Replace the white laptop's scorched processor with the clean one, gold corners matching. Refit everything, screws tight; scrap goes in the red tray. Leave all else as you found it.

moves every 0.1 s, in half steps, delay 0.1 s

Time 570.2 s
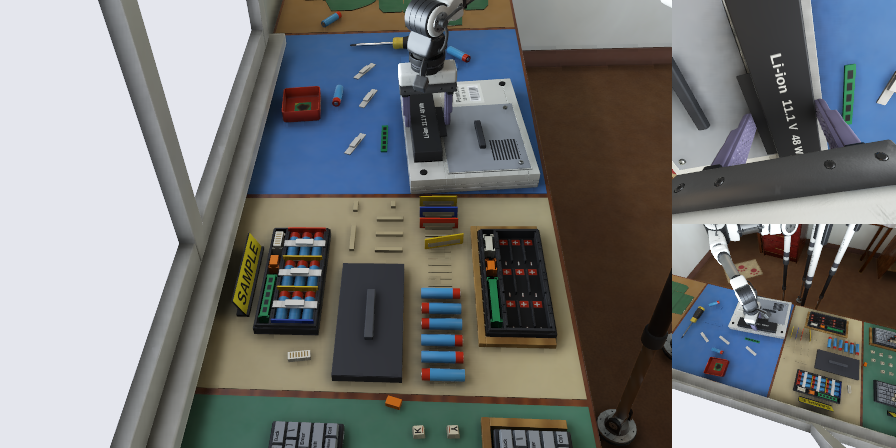C544 R534717550500600496400501501070e604647605

hold
hold
hold
R500506503
R500512503501500498500
R500516503
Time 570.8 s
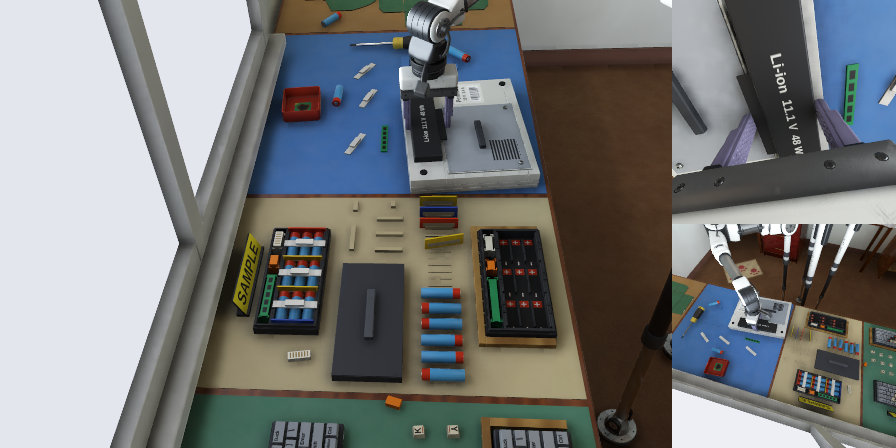C544 R534719550500600500400500501070e603647604

R500520503
R500526503500500500500
R500532503
R500536503500500497500
R502540504
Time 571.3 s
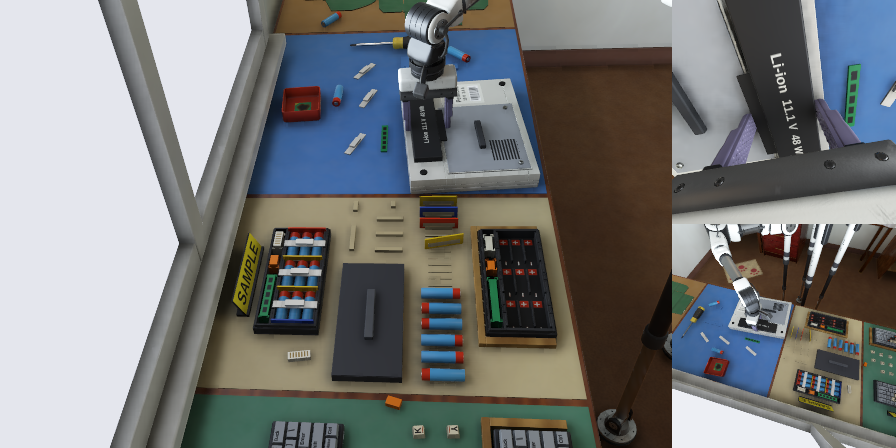C544 R534719550502600500400502501070e602647604

R502542504
R502546504
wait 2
R502538504
R500530503500502500500
R500522503
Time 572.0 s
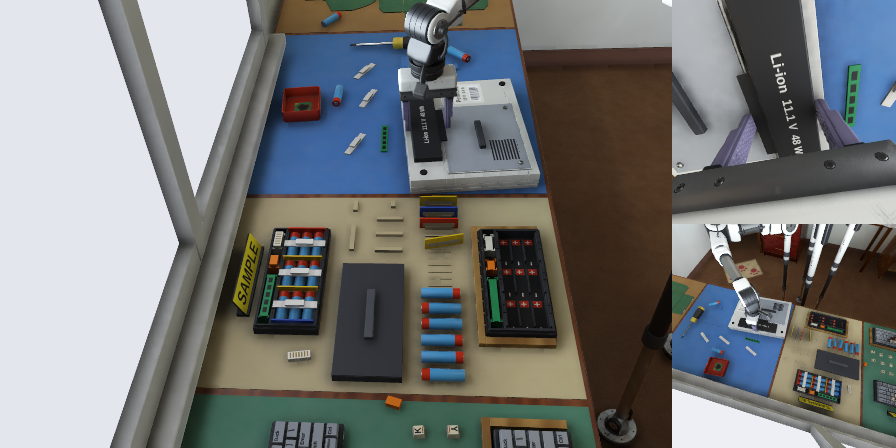C544 R534719550502600500400502501070e602647604

R500516503500502503500
R500510503
R500506503
R500502503
R499500502500502506500
R499498502
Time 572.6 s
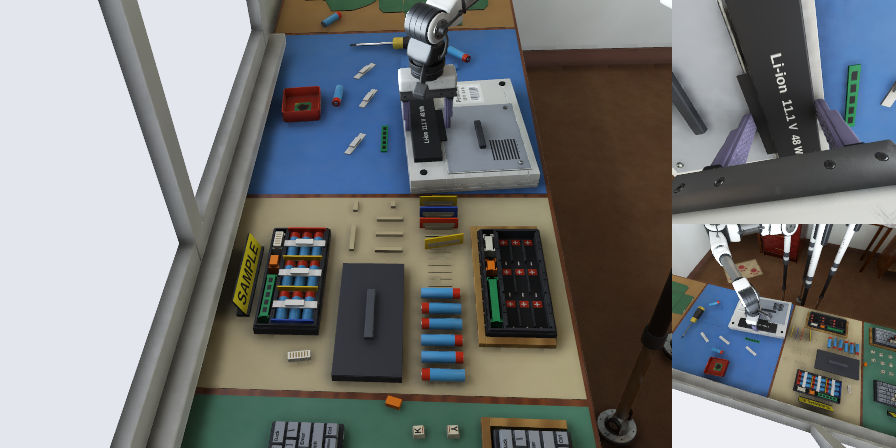C544 R534719550502600500400502501070e603646604

R499498502
hold
hold
R499490502
R499482502
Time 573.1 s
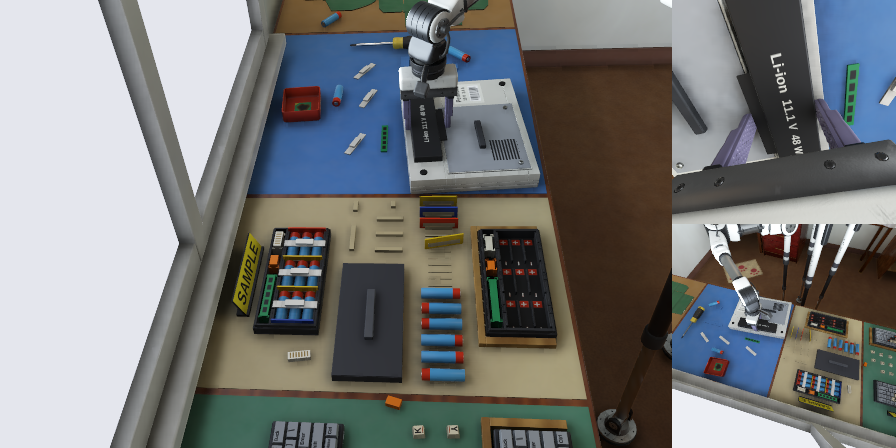C544 R534718550501600500400501501070e603646604

R499474502
R499474502
R499482502
R500492500
hold
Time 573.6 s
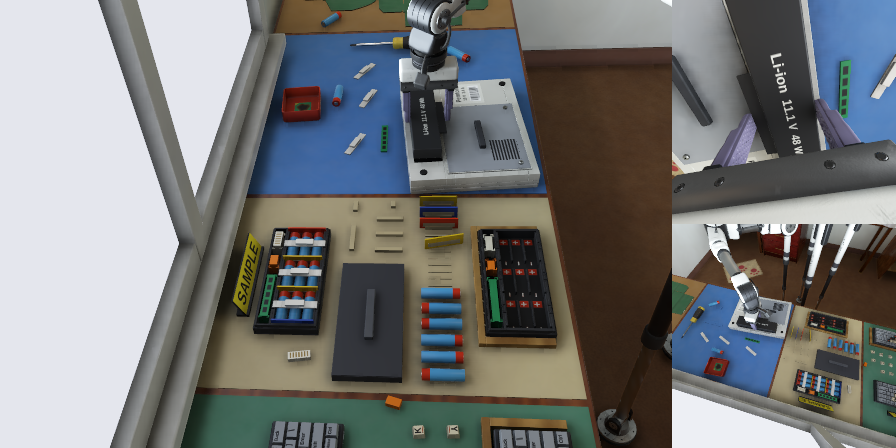C544 R533714550500600500400500502070e604644605

hold
R501498498495500493500
R501498498492498488500
R501502498
R500504500
R499504502
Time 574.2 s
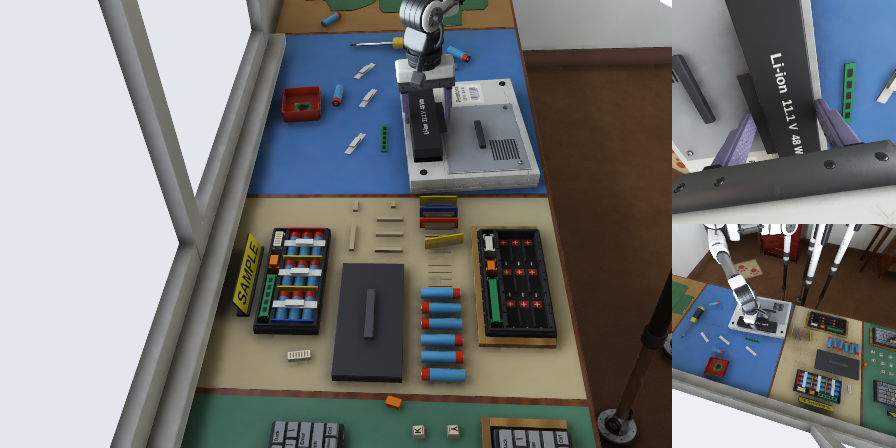C544 R534715550505600497400505501070e603645604

R496502505
R498506506500502503500
R499508504499502507500
R499512504501502508500
R499512504502502507500
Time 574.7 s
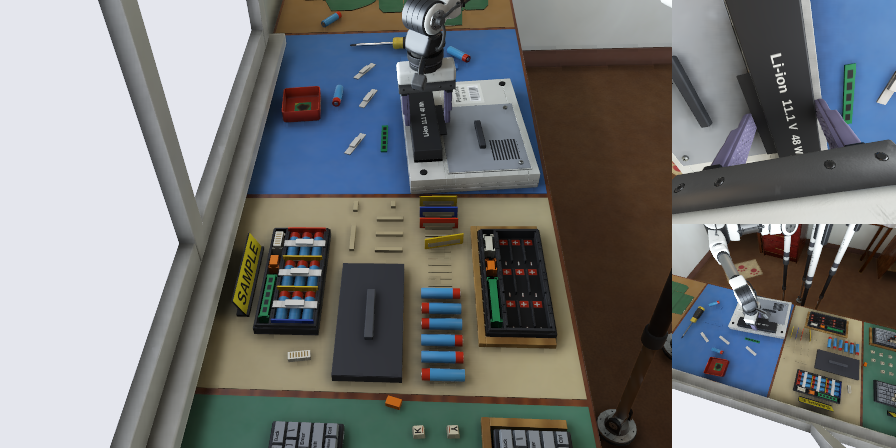C544 R534716550502600496400502501070e604646605

R499512504505502504500
R500510503507502504500
R499506502507502501500
hold
R497500503
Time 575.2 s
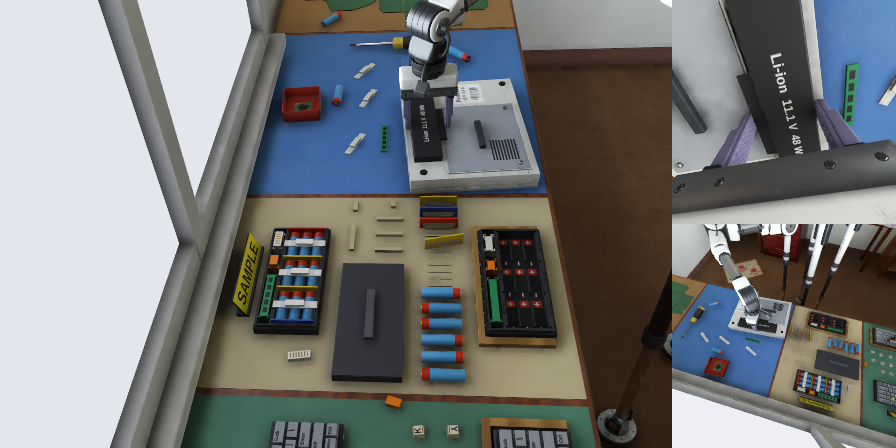C544 R534718550501600500400501501070e603646604

hold
hold
R500498500500500500500
hold
hold
hold
R500500500500500500510
R500500500500500500507
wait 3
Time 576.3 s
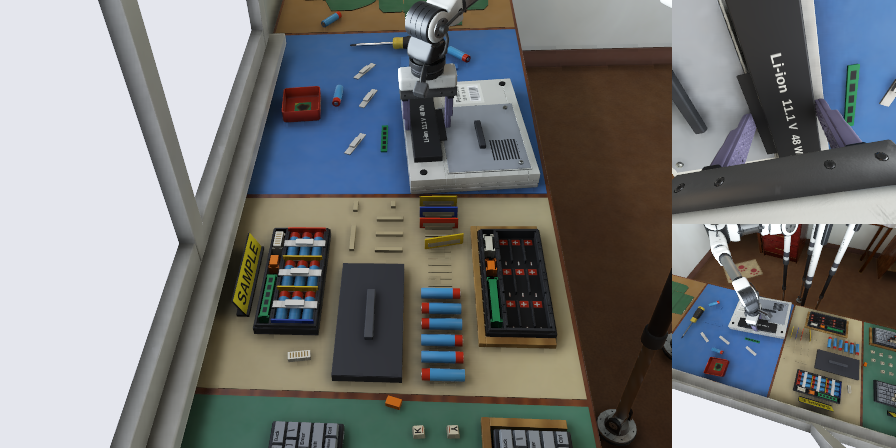C544 R534718550501600499400501501080e603646604

hold
R500496500
R499486502502500501500
R500480503
R500486503500502503500
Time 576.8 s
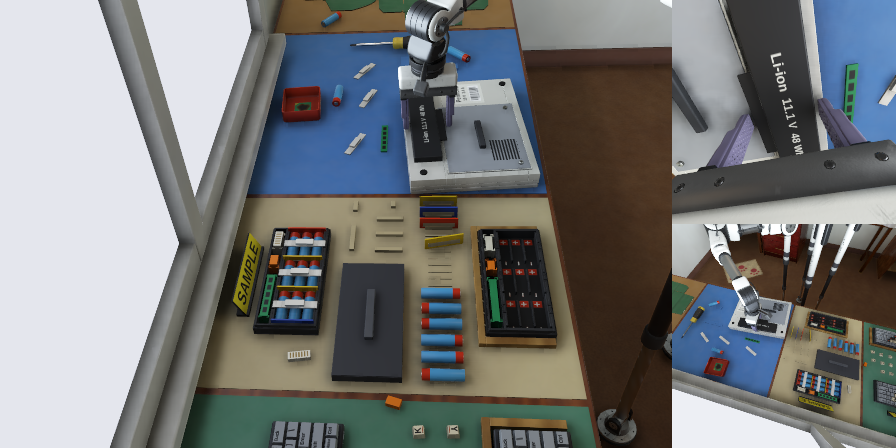C544 R533717550501600500400501501077e603645604

hold
R500500500500500500500
hold
R500500500500500500460
R500502500500500500460
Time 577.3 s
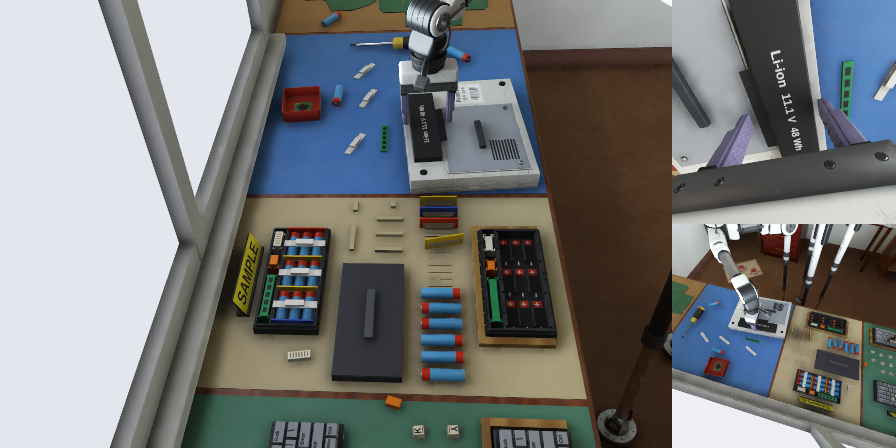C544 R534716551500600500400500501077e604644605

R500502500500500500460
hold
hold
R500500500500500500460
R500500500500500500472
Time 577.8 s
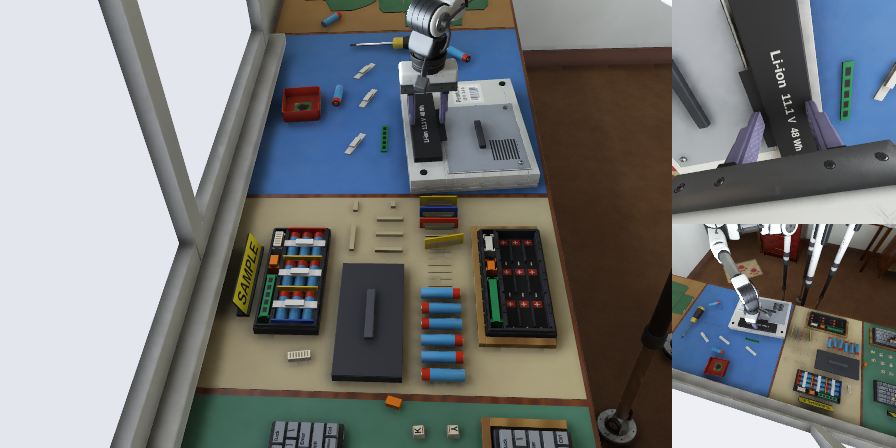C544 R534716551500600500400500501037e604644605

hold
hold
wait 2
R494500500
R487502499
R487502499
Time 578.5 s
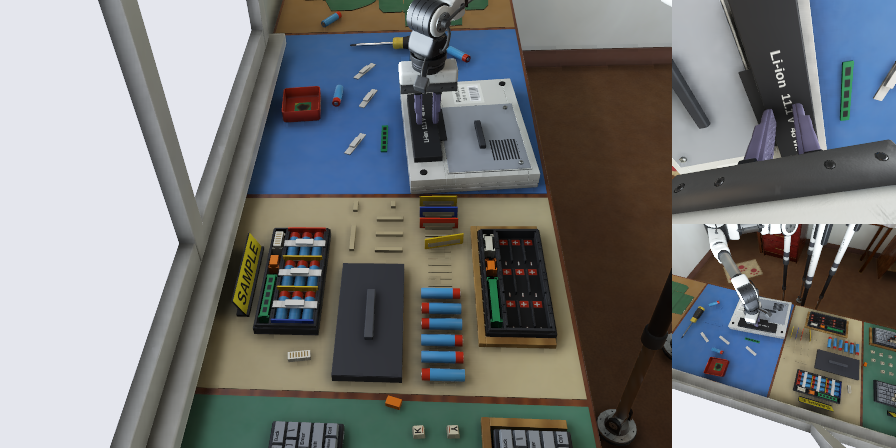C544 R533716551500600500400500501021e603645604

hold
hold
hold
R500504500
R500508500
